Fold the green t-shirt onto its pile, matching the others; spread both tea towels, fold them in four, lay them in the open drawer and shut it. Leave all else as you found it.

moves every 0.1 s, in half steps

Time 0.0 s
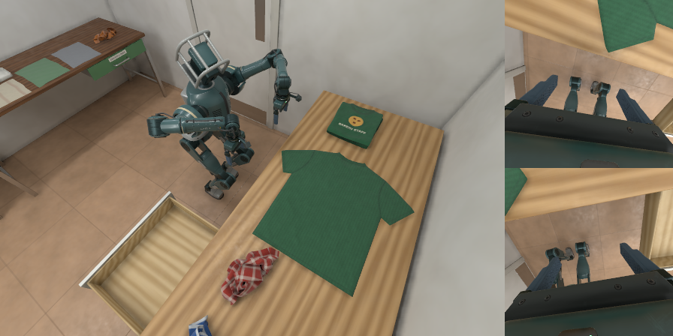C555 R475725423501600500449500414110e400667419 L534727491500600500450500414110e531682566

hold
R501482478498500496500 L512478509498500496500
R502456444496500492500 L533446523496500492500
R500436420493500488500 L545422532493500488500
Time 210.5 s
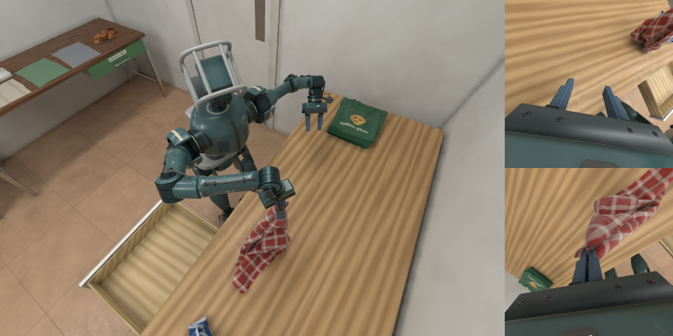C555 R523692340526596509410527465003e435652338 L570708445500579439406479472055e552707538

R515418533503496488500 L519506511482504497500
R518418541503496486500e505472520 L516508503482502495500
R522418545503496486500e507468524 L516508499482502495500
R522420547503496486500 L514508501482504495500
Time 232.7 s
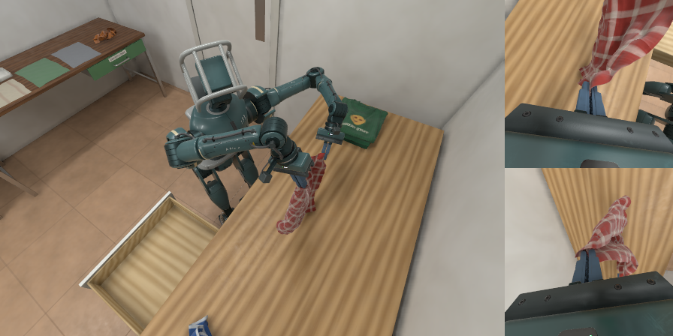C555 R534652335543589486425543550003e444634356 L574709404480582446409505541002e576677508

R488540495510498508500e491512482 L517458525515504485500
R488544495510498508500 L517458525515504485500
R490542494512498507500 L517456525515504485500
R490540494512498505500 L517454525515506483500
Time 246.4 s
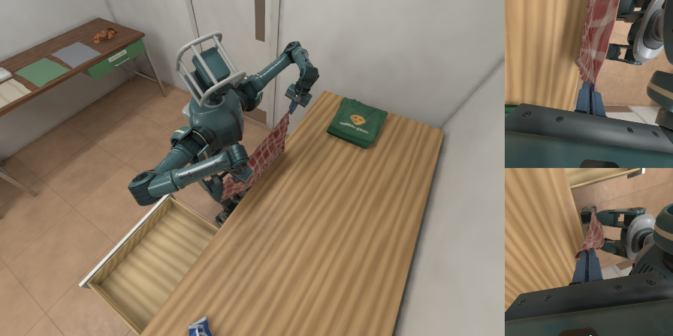C555 R478696371488596525420475554003e414654337 L542697466474596504419476554002e550659537

hold
L500500500
hold
R504506498500500502500 L502506498
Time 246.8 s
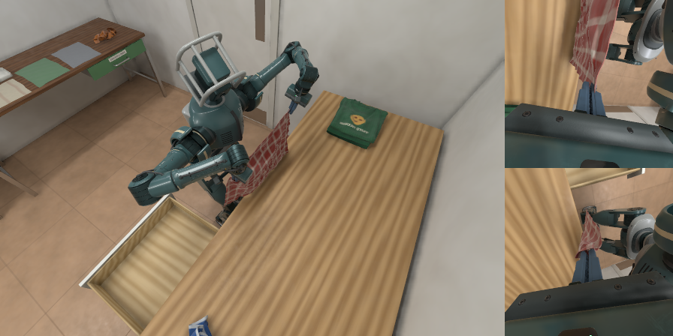C555 R478696371488596525420475554003e414654337 L542697466474597504419476554002e550659537

R510516494502500504500 L510516494502500502500
R516526491504500506500 L516526491504502506500
R518530489504500506500 L520530489504500506500
R518530489502500504500 L520530489502500506500
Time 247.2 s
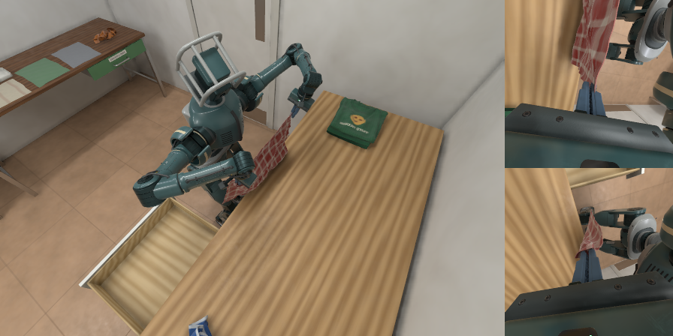C555 R481700370484595527420471553003e417655336 L545702465471596507420473554002e552660535

R518530489502500504500 L518530489502500506500
R520530489504500504500 L520530489502500504500
R523530485 L523530485502500502500
R527530481500500502500 L527530483
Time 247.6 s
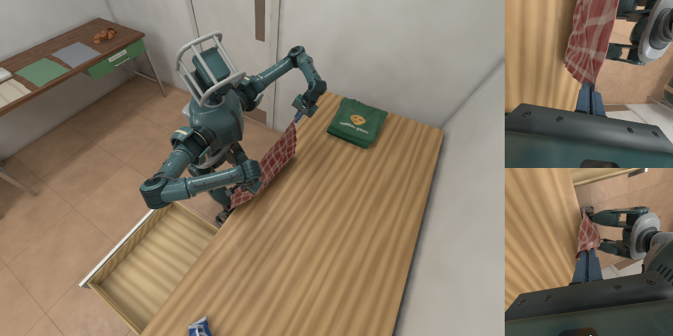C555 R485706367482594529421468553003e422656335 L549708462469595508421469553002e555662532

R527532481 L529532481e509500478
R527532483 L529532481500500500500
R529532481502500500500 L529530481
R529532481 L529530481502500502500
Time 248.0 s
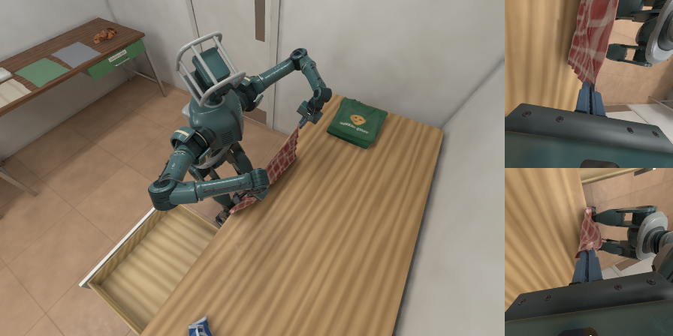C555 R492714363481594530422467553003e428658334 L555715458468594508421469553002e557663528

R529532481e530502501 L529532481
R529532481500500502500 L529532481
R527530481 L527532481
R527532481 L529532481
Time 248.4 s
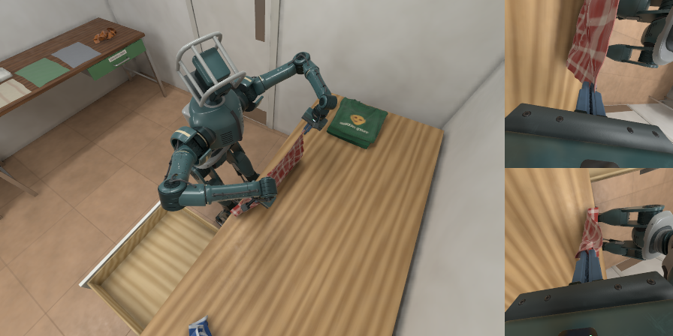C555 R498720359480593530422466553003e434659334 L561722454467594509422467553002e560665522

R529532481502500500500 L529530481500500502500
R529532483 L529530481
R529532483 L529532479
R527530481 L527532481e507504472
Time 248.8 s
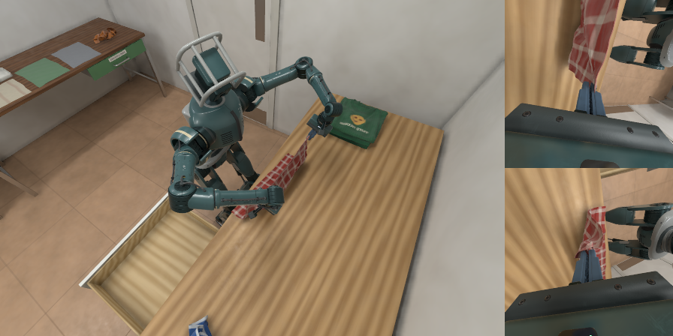C555 R504727355480593531422466552003e441662334 L567729450466594510422466553002e562668516

R527530481498500498500e526522497 L527530481500498498500
R527532481496500496500e522528495 L527530481498498496500
R527534483496500494500 L527532481496500494500
R527532483498500494500 L527532483496500494500
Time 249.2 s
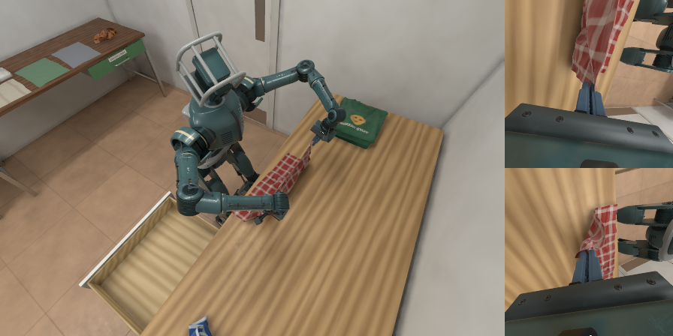C555 R510734351482594529421469553003e445667333 L573735446469595508421470553002e563669512

R527532481498500494500 L527532481496500494500
R527532481496500494500 L527532481498500494500
R527532483496500496500 L529532481498500494500
R527532483496500496500 L527530483496500494500
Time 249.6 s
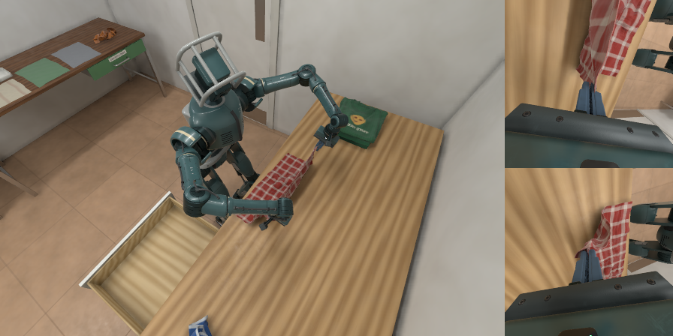C555 R515740348485595527420472553003e450670334 L578741443472596506420473554002e565673507

R527532481496500494500 L527532483496500494500
R527532481496500494500 L527532481496500494500
R527532481498500494500 L529532479496500494500
R527532483498500494500 L529532481496500494500
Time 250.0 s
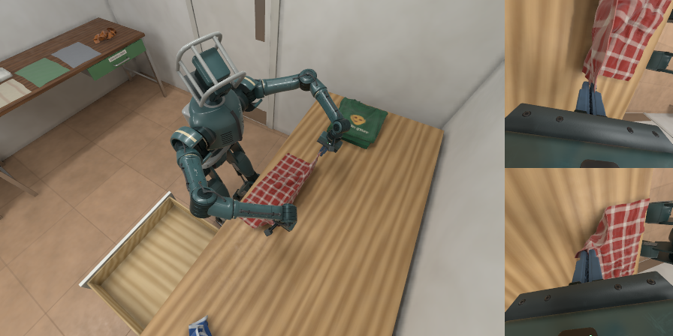C555 R521747343489596524419477554003e454674334 L585749438476597503419478555002e566676503

R527532483496500494500 L527530483
R527530483496500494500 L527532483498500496500e501512474
R529532483496500494500 L527532481496500494500
R527532481496500494500 L527532481496500492500
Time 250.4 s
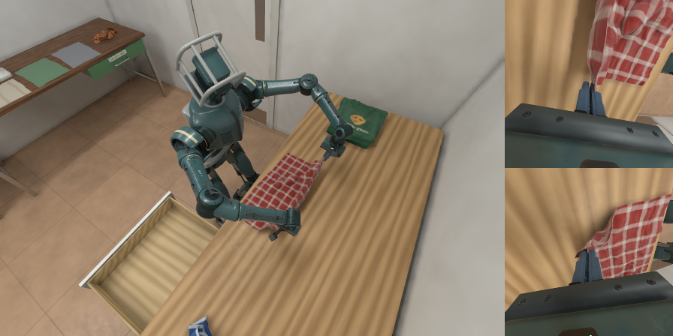C555 R527754340493597522418482555003e459678336 L590755435479598501419482555002e566680498

R527534481496500494500 L527532481496500492500
R527532481496500492500 L527530481494500492500
R527532481494500492500e518512509 L527530481494500492500
R527532483494500492500 L527530481494500490500
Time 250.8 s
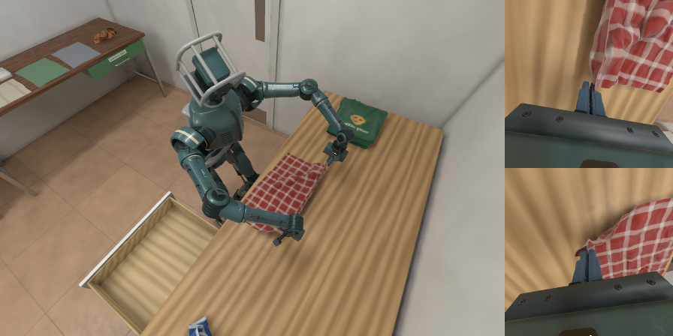C555 R532761336497598518417488555003e463682337 L596762431484599497418488556002e566684494

R527530481494500490500 L529532481494500490500
R527532481496500490500 L529532481494500490500
R527532481496502492500 L527530481496500492500
R529532481492500492500 L529530481496498490500
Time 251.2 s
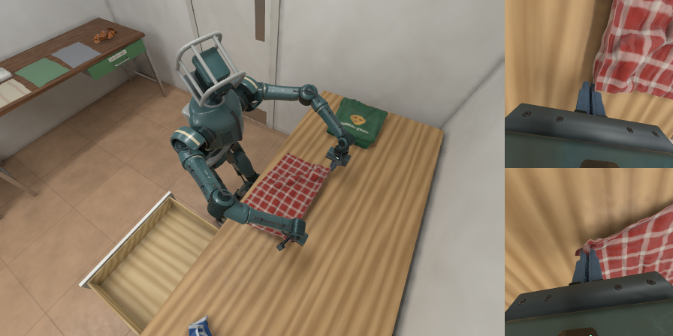C555 R538767332503599515417494556003e467687339 L602768427490599494417495556002e566689489

R531530481486500493500 L531530479495498488500
R531530479482500495500 L533530477495500484500
R533530479480500497500 L531530477495500484500e493512474
R527526483482500497500 L527524481495500486500
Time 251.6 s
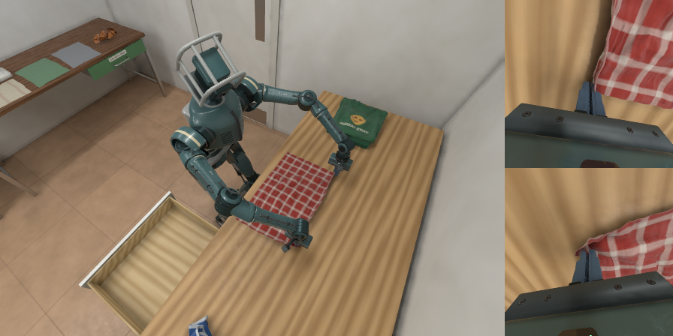C555 R545773328507600502417504555003e473691343 L608775422500600491417505556002e565693484

R516514489
L504504498
hold
hold
hold
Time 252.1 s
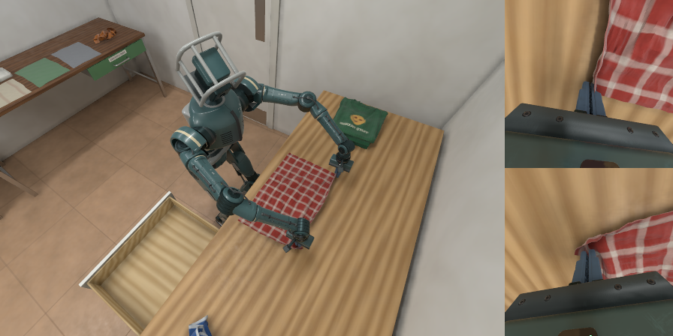C555 R546774327507600499417507555003e474692344 L609776422502599490417507556002e564694482

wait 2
R500504500500500504500 L500502500502500500500
R500508500500500508500 L500504500504500498500
R500512500500500510500 L500506500504500498500
R500510500500502510510 L502504500504498498510
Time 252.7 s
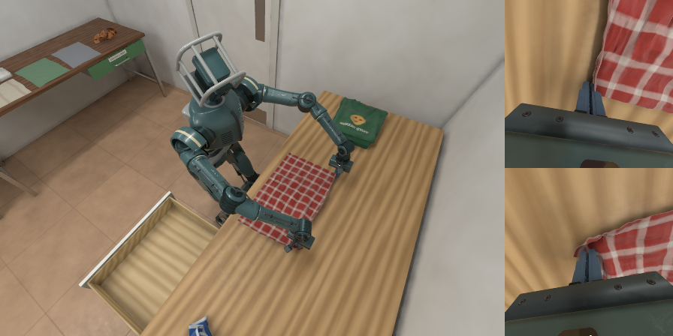C555 R546776327503600500417503555003e477694346 L609776422503600492417507556002e564694481

R502508498 L504504498504498496509
R508504492500500504521 L506502494504500496520
R509502488 L506502494504500496500
R510502490500500500507 L510500494502500494500
